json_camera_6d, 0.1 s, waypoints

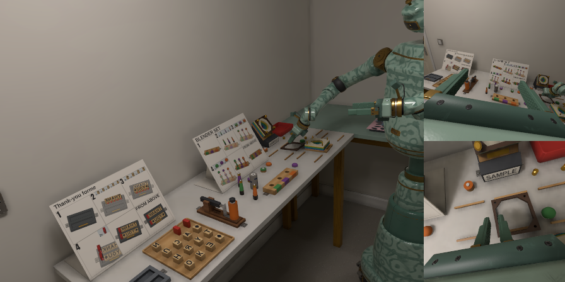R 460 -4 1956, -33 67 67, 64 -36 68, 18. L 516 -117 1223, -87 0 50, 48 -27 83, 110. Base. Camera 837, -12 -92 -37
{"right": {"position": [0.460, -0.004, 1.956], "rotation": [-0.694, -0.649, 0.312, 0.642, -0.361, 0.676], "gripper": 0.018}, "left": {"position": [0.516, -0.117, 1.223], "rotation": [-0.133, -0.962, -0.239, 0.480, -0.273, 0.834], "gripper": 0.110}, "base": [0.000, 0.000, 0.000]}

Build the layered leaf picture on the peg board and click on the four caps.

{"right": {"position": [0.459, 0.006, 1.963], "rotation": [-0.696, -0.650, 0.305, 0.638, -0.364, 0.679], "gripper": 0.016}, "left": {"position": [0.517, -0.117, 1.222], "rotation": [-0.131, -0.962, -0.239, 0.481, -0.273, 0.834], "gripper": 0.110}, "base": [0.000, 0.000, 0.000]}
